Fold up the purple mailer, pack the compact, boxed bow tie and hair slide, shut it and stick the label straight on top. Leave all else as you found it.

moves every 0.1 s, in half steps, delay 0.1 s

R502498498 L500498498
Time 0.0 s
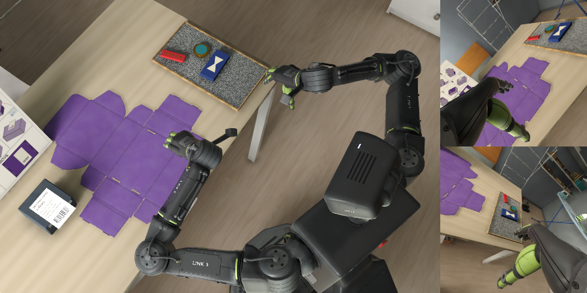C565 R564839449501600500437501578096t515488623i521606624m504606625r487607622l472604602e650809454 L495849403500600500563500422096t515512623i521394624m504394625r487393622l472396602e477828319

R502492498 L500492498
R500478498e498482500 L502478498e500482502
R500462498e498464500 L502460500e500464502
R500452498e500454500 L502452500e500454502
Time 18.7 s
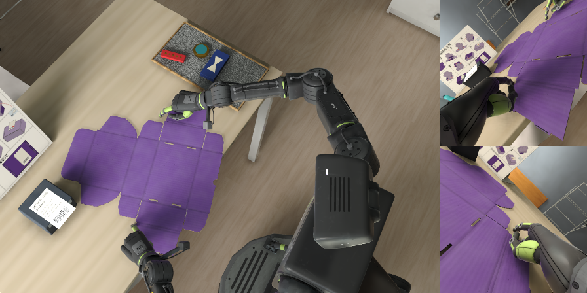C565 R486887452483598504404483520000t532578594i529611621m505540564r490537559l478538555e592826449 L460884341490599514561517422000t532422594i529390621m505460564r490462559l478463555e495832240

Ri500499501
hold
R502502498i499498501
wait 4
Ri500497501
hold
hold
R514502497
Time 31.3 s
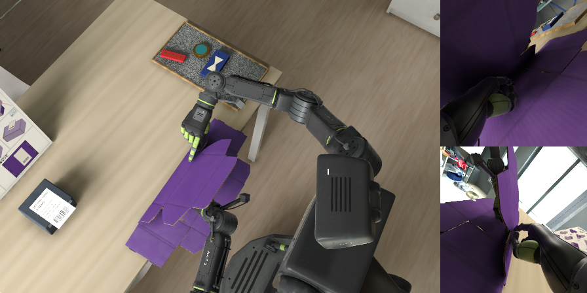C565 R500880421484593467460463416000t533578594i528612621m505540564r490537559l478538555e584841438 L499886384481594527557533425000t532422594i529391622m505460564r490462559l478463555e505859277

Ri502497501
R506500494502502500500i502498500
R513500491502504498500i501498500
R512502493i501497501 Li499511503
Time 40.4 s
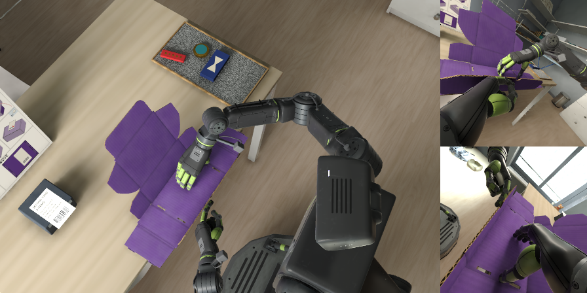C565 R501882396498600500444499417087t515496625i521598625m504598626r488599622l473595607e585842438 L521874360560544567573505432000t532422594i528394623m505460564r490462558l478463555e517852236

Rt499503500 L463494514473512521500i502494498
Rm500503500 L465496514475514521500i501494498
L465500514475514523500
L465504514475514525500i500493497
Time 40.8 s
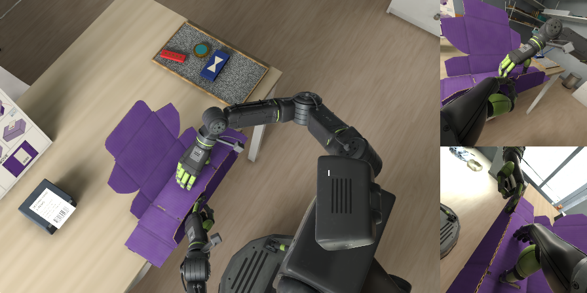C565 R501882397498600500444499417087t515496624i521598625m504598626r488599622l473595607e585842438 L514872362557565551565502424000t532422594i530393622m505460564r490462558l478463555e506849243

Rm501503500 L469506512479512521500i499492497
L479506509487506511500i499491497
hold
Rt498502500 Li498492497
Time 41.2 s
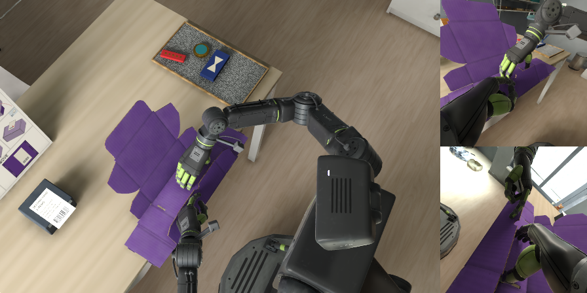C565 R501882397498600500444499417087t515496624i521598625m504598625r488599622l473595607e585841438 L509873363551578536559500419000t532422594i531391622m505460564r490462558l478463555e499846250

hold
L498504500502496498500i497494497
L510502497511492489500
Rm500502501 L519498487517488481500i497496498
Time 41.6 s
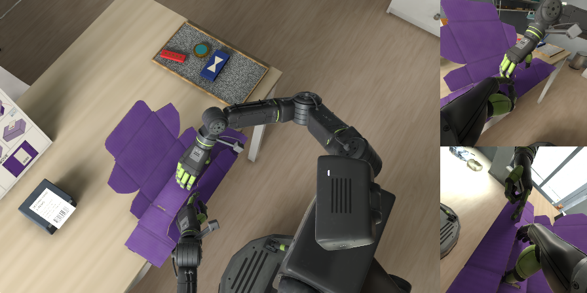C565 R501882397498600500444499417087t515496624i521598625m504598625r488599622l473595607e585841438 L509873363551578537559500419000t532422594i530388621m505460564r490462558l478463555e500847250

L516490473515490485500
L504480460508498494500
L489472453500506506500i498499500
L477468451493512514500i499500500
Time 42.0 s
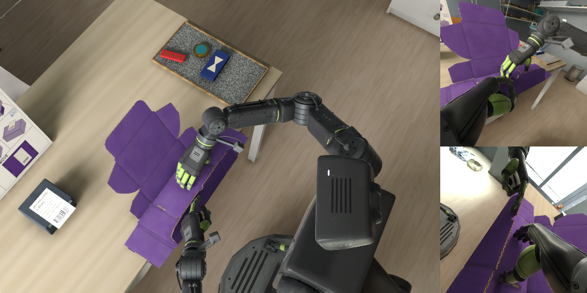C565 R501882397498600500444499417088t515495624i521598625m504598625r488599622l473595607e585842438 L512870358555569547563503422000t532422594i528386619m505460564r490462558l478463555e504845240

Rt498503501 L473466450489514517500i499501500
L471468450489516517500i500502501
L459470450491516516500i501503501
L441474453493514514500i502503502
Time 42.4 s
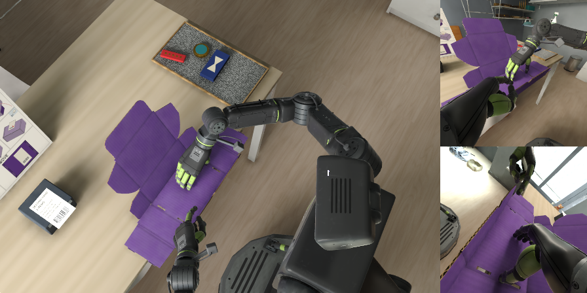C565 R501882397498600500444499417087t515495624i521598625m504598625r488599622l473595607e585842438 L507864347550578537554505416000t532422594i527387620m505460564r490462558l478463555e500833233

L418480459495510512500
L404484465498510508500
Rt497503500 L398486466498510506500i500501500
L400488466500510506500
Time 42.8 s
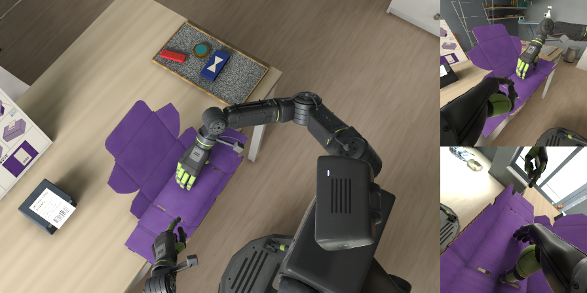C565 R501882397498600500444499417087t515495624i521598625m504598625r488599622l473595607e585842438 L491859337546583530546506412000t532422594i529389622m505460564r490462558l478463555e499824228

L400488466500510508500
L408488469500508508500
L445492483
Rt497504501m501503500
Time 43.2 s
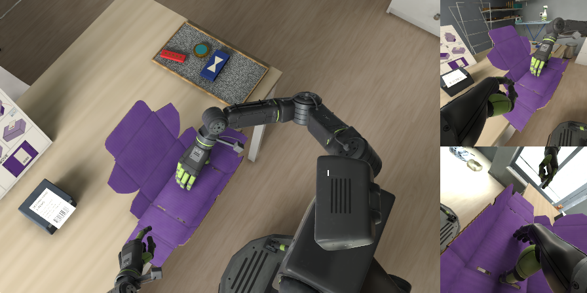C565 R501882397498600500444499417088t515495624i521598625m504598625r488599622l473595607e585842438 L469857329544586527540508409000t532422594i529390621m505460564r490462558l478463555e497823231

hold
hold
hold
L496502504
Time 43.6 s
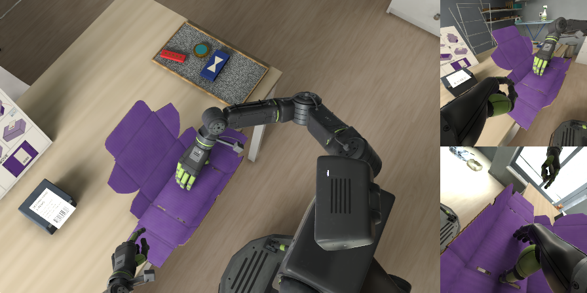C565 R501882397499600500444499417087t515495625i521598625m504598625r488599622l473595607e585841438 L467856329543586527540509409000t532422594i529390621m505460564r490462558l478463555e496823231

Rm500503501 L475522519502500504500
L452542533504500508500
L442552543505500510500
L440552543505500510500
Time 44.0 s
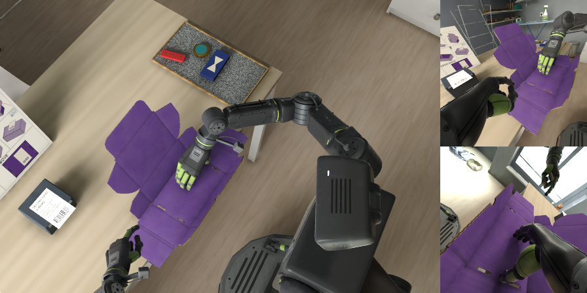C565 R501882397498600500444499417087t515495625i521598625m504598625r488599622l473595607e585841438 L460862333540587528539512409000t532422594i529390621m505460564r490462558l478463555e494827236

L440550543505500510500e483528559
L444550543505500510500e483524561
Rm500504501 L461550550505500510500
L485548557
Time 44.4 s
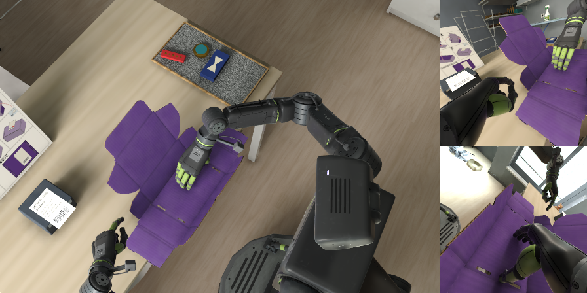C565 R501882397498600500444499417087t515495625i521598625m504598625r488599622l473595607e585841438 L447874342535588532538518409000t532422594i529390621m505460564r490462558l478463555e490834249

Rt496504500 L521532555504498504500
L548514545506496504500
Rm500504500 L561506517510492507500
Rt496504500 L561504491514490509500
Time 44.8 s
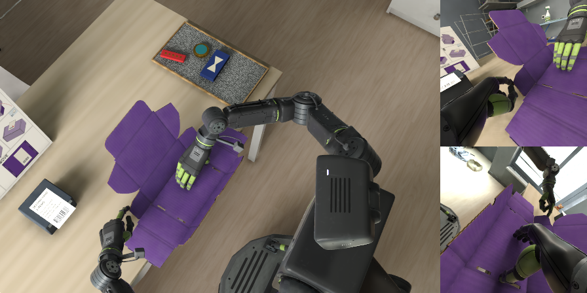C565 R501882397498600499444499417087t515496624i521598625m504598626r488599622l472596607e585842438 L453879353531588536539523411000t532422594i529390621m505460564r490462558l478463555e491839256

L559504479518492507500
L559504481516492507500
L558506499512494505500
L555504517506498502500e513502483
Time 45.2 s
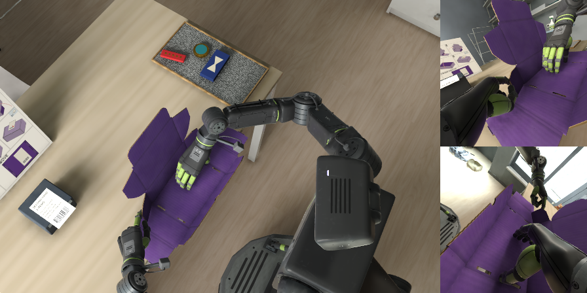C565 R501882397499600500444499417088t515495624i521598625m504598625r488599622l472596607e585842438 L465880350523585547543535417000t532422594i528389621m505460564r490462558l478463555e499842243

L546504535i501501501e500504506
L536502542502500500500e495508518
L522498531i502501500
L510492509i502500500
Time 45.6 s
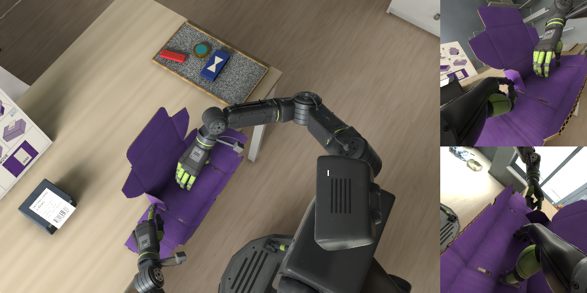C565 R501882397499600500444499417088t515495624i521598625m504598625r488599622l472596607e585841438 L474881356522584550544537418000t532422594i528390622m505460564r490462558l478463555e500843243

L495480480496498500500
Rm500503501 L486470461492494498500i501500500
Rt496504501 L486452459486486491500i501500499
L494440466481478487500
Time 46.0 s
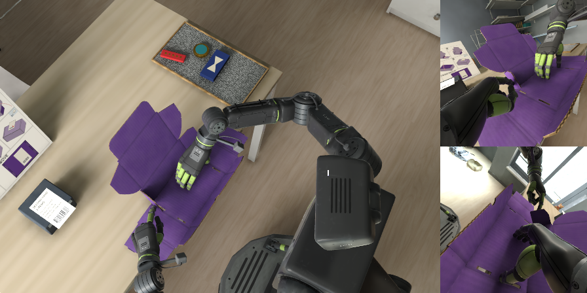C565 R501882397499600500444499417087t515496624i521598625m504598625r488599622l472596607e585841438 L473876351522585548547533418000t532422594i529391622m505460564r490462558l478463555e500840240

L499436478483474483500i500499500
L502440492489472477500i499500500
L510444507496474472500
L513446519500476470500i499500500
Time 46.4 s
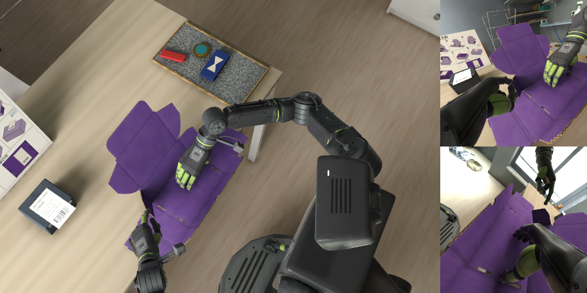C565 R501882397498600500444499417087t515496625i521598625m504598625r488599622l472596607e585842438 L473863347526586543566517427000t532422594i529390621m505460564r490462558l478463555e498833235

L515448523504476470500
L515452521504478472500
L509470513503486482500
Rt497504500 L504488506
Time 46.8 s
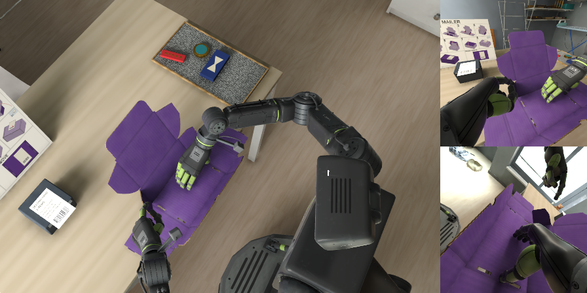C565 R501882397498600500444499417087t515496625i521598625m504598625r488599622l472596607e585842438 L477853351535579550579504439000t532422594i529390621m505460564r490462558l478463555e496833239

hold
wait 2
Lt501508510i499497498m500500505r500501501
Lt498540530i497490494m500492527r499501517l500502504
Rm501503500 L500500502t491581529i494488492m499462549r498481547l500497530
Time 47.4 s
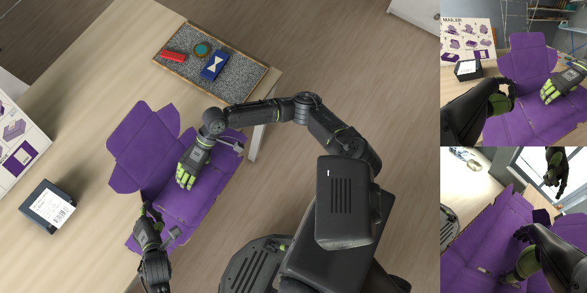C565 R501882397498600500444499417087t515496624i521598625m504598625r488599622l472596607e585842438 L477852351536578551579503439000t532423596i529389621m505460565r490462558l478463555e496834239

Lt486595508i493487490m499426542r496435554l495463550
Lt486576489i495489491m499417518r498413531l490419531
Lt490544481m500443496l490417503
Lt495520486r501466491l497444479
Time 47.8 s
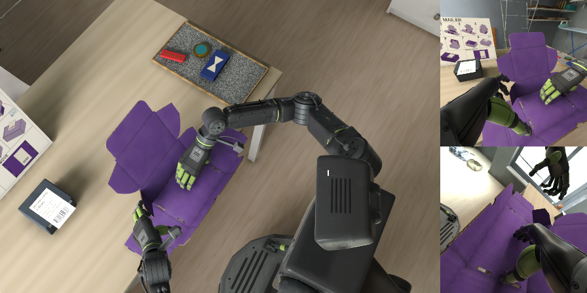C565 R501882397499600500444499417087t515496624i521598625m504598625r488599622l472596607e585842438 L477852351536578551579503439096t520517620i521375610m504395617r487410617l472431606e496834239

Lt499508494m500493496r500486493l500481484
Lt503503497i500499499r500491495l501494493
Rm500502501
hold
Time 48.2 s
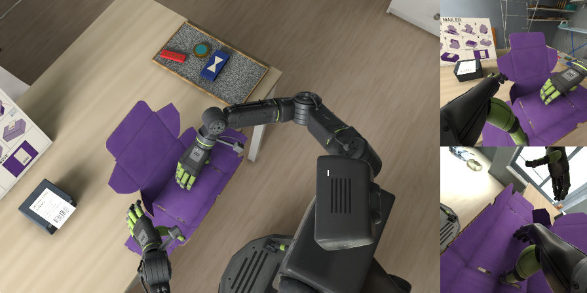C565 R501882397499600500444499417087t515496624i521598625m504599625r488599622l472596607e585841438 L477852351536578551579503439096t517536608i521371607m504370608r487372606l469376585e496834239

Lt496500499
Lt496500499
R504518502
R504516502
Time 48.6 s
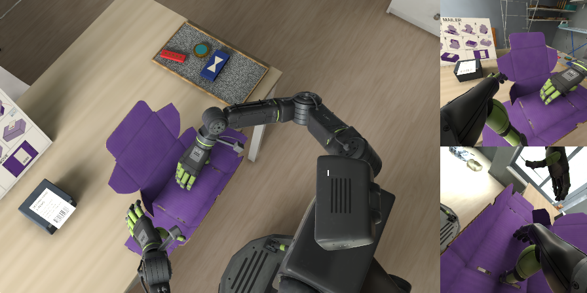C565 R501882397498600500444499417087t515495624i521598625m504598625r488599622l472596607e585842438 L477852351536578551579503439096t516536607i521370607m504370608r487369604l469375583e496834239

hold
hold
L501504526502486498500
L503510550506474496500
L507512562508470496500
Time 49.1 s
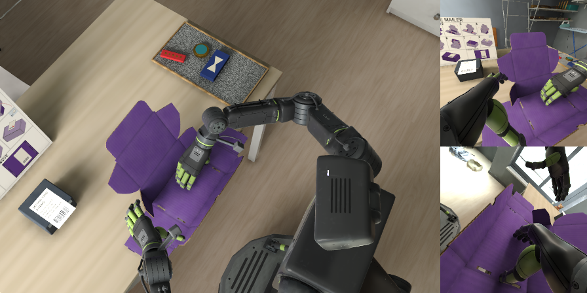C565 R501882397499600500444499417087t515496624i521598625m504598625r488599622l472596607e585842438 L477853353534578553582503442096t515536606i521370607m504370608r487369604l469375583e496835241

L507512562508468496500
L507514560506470496500
Rt496504501 L507518552506474496500
L508526531504486496500
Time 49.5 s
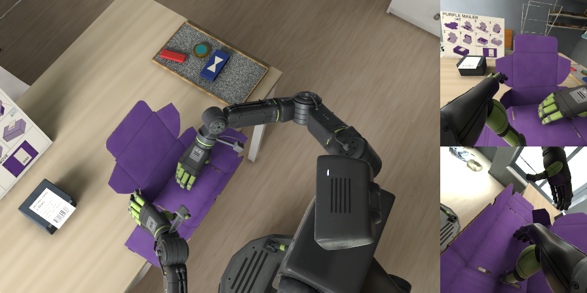C565 R501882397499600499444499417087t515496624i521598625m504599625r488599622l472596607e585841438 L477855367524574563592503462096t515536606i521370607m504370608r487369604l469375583e498847254

L512534509502498496500
Rm500501500 L512530497498504494500
Rt496503500 L516524495497508490500
L520516495497508490500e495490490
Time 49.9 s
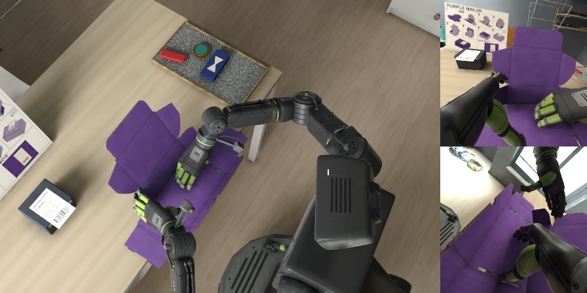C565 R501882397499600500444499417087t515496625i521598625m504598625r488599622l472596607e585841438 L480861370523572566594500467096t515536606i521370607m504370608r487369604l469375583e501852258

L524510493497506490500
L531504492498506494500
Rt496503500 L535506490500506500500m498500500
L537508490502506502500r501502502
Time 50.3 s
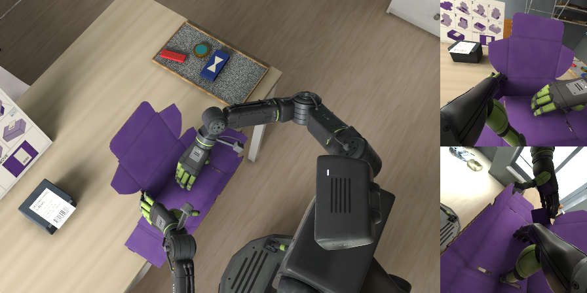C565 R501882397499600500444499417087t515496625i521598625m504598625r488599622l472596607e585841438 L485864369531571563592494462096t515536606i521370607m506370608r487367603l469375583e501851256

L537510490502506502500m497500500r501503503
L535512492
Rm501501501 L530512496m496500500r501504503
L524518501506500508500r501505504
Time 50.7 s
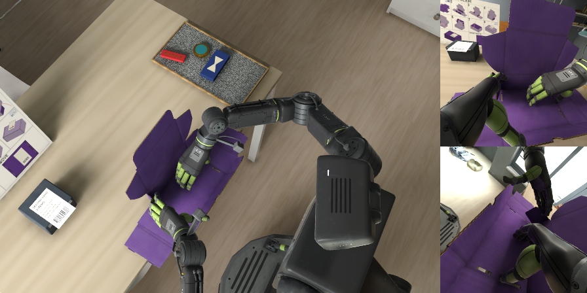C565 R501882397499600500444499417087t515496624i521598625m504598625r488599622l472596607e585841438 L492865366531571563591497459096t515536606i521370607m506370608r487367603l469375583e504852252

L518522503509500517500
Rt497503501 L512516503507500512500m496500500r502506504
hold
L500502502500502500500
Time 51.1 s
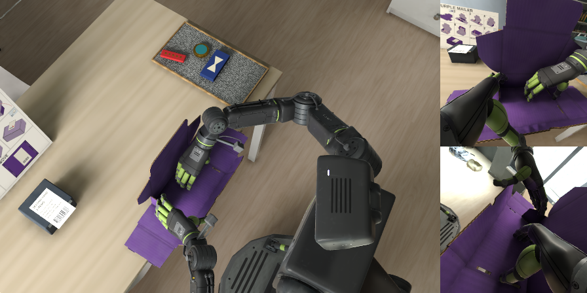C565 R501882397499600500444499417087t515496624i521598625m504598625r488599622l472596606e585841438 L495868366524571566591508459096t515536606i521370607m505370608r486367604l469375583e510856250

Rm500501501 L500502502r503506504
Rt497502500 Lr504506503
Lt500496504i500506505m498505505r503510507l502505506
Rm500501500 L502504502494500498500t500488510i500512510m499511510r502514511l503510511
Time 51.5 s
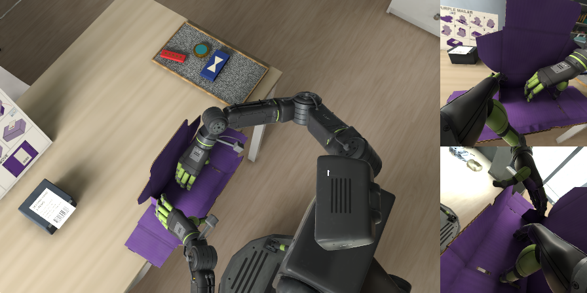C565 R501882397498600499444499417087t515496625i521598625m504598626r488599622l472596606e585841438 L495868366523571566591508459096t515536606i521370607m504371609r486368604l469375583e510856250

L504506502486502497500m499512510r502513510l502511511
L504510502482504495500t500496504m499507504r502510507l501504504
Rl500502499 L500510502482504495500t499501498i500498497m498499497
Rt498503500 L500512502482504495500m498498496
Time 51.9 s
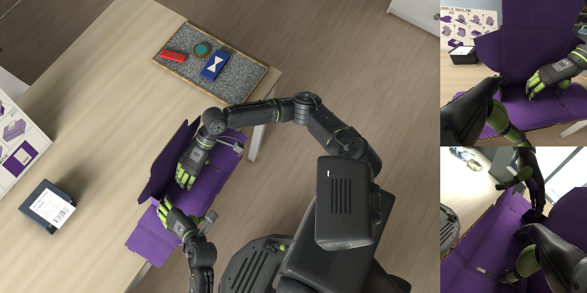C565 R501882396499600500444499417087t515495625i521598625m504598625r488599622l472597606e585841438 L495868366523576560591505458096t516528614i521382616m507378616r485373609l472385594e507855252

L498512502482504495500t499496502i500501500m497503501r502511507l500503503
Rm501501501 L496512502478504493500t500494504
L494514504473504488500i500504503
L494516504471506486500t500498501i500501501
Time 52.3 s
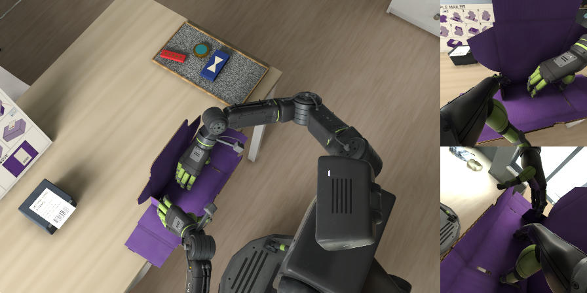C565 R502882397498600500444499417087t515496624i521598625m504598625r488599622l473597606e585841438 L494869365524583550590500457096t515525615i521381615m510379615r485377613l472386596e503854257

L492518504471506484500t500499501i499501501
Rt499502500 L492520504471506484500t500497501i499502501m494502502
L492522504469506482500t500495503i499504502m493503503e470476542
Rm501500500 L492522502467508482500t500493503i499504502m493504503r504508504l500502502
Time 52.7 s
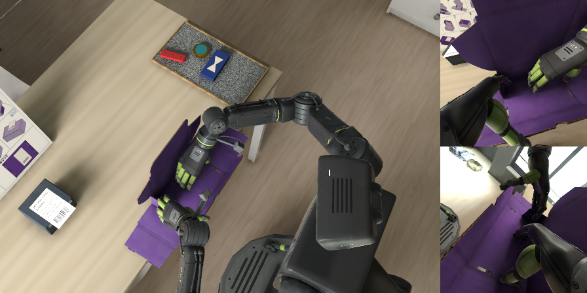C565 R502882397498600500444499417087t515496624i521598625m504599626r488599622l473597606e585841438 L494870366530590532588487454096t515523616i522383617m511381616r483379614l471387596e497850265

L492520502465510482500t500493503i499504502m493505503r505508505
Rt499501500 L494522502463512482500t500492503i499504502r505509505l500503502
L496522500463512484500t500491503i499504502m494504502
Rm501499500 L500522498471510486500t499492503i499504502m494504502l501502501
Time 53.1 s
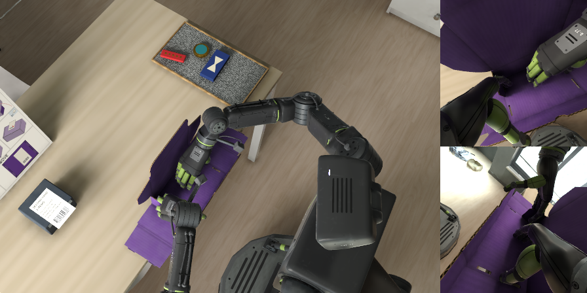C565 R502882397498600500444499417087t515496624i521598625m504599625r488599622l473597606e585841438 L493872366536593507583471453096t516517619i522388619m510385619r483382616l471390599e491844276

L500516498483506489500t499491503i499504502m495504502r505507503
L502516496490502491500t499491503i499505502m496504502r504507503l501502501
Rm501499501 L502520496496500492500t500490503i500505502m497504502r504507503l500502502
Lt500493502i500504502m497504502r504507504l500502502
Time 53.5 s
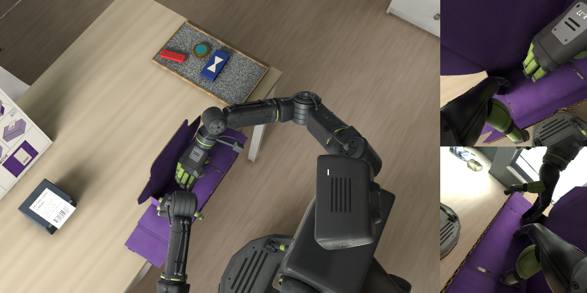C565 R501882397499600500444499417088t516495624i521598625m504598625r488599622l473597606e584841438 L493874366539592495580463453096t515510622i521394622m507389621r483385618l472393600e489842282

L500514496t500498500i500500501r504507504l500503502
Rm500499501 Lt500503499i500497500m497501502r504508503
Rt498502501 Lt500500501i500502502m497505504r504513503l500505503
Lt500501501i500502502m497504503r504512502
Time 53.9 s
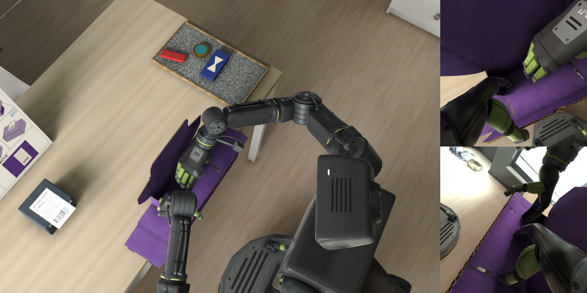C565 R501882397498600500444499417088t515495624i521598625m504598625r488599622l473597606e585841438 L492874366538592495580464453096t515510622i521394623m506391623r483387619l472396602e489842283

R508506500t499498500i500505500m500505501r500505500l499506497
R518470499498502498500t499489495i500517494m500515497r500516495l500514491e511484515 Lt500499500i500500501m498503501
R530428502494508496500t501489495m501517496 L506514494t499500500i500499500m498502501
R547408517488518493500t501487494m500514494r500511495
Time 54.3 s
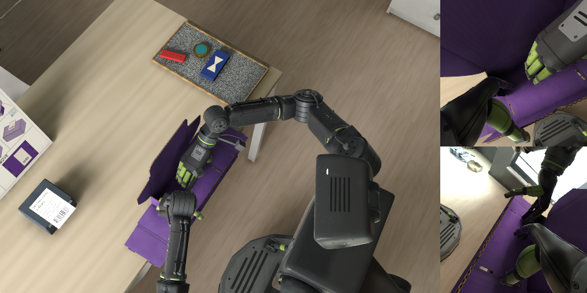C565 R504878397500600499443499418096t515490623i521608623m504607624r488609620l472605602e586840439 L492874366538592495580464452096t515513622i521396625m506393624r483392620l472399604e489842282

R562420536485528489500t500491497m500505497l499506496 Lt500501500
R567452560481534487500l499506496
R562476578479538485500l499504497 Li500499500m498501501
R557494585479538485500
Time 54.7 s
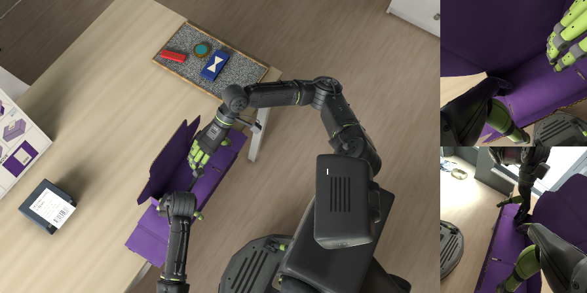C565 R516864406506599486426495433096t515479618i521615619m504616620r488616616l472612597e599833446 L492874366538592495580464452096t515514621i521395624m506393624r483392620l472399604e489842282

R555500587479538485500
R555504589479538485500
R545508589481540485500
R511522585481540489500 Lt501500500
